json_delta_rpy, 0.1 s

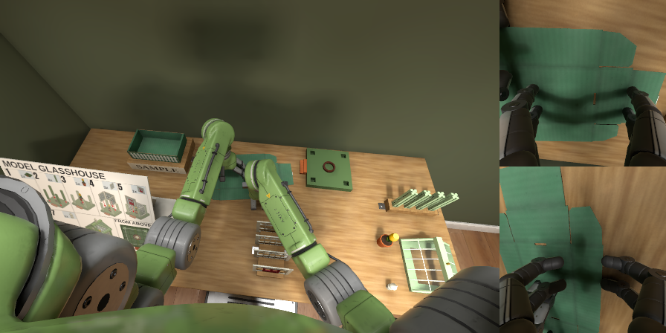R 437 28 785, 24 4 -97, -96 -17 -24, 49, tips 18 -32 130, 18 33 130, -18 33 130, -18 -32 131. L 485 156 794, 1 0 -100, -18 98 0, 126, tips 18 74 147, 18 -74 147, -18 -74 147, -18 74 147. Base. Head 8 60. Camera 94 9 1560, 50 7 -87, 14 -99 0

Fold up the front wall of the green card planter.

{"right": {"position": {"x": 0.4, "y": 0.3, "z": 0.0}}, "left": {"position": {"x": -0.4, "y": 0.0, "z": 0.3}, "grip": 0.93}}
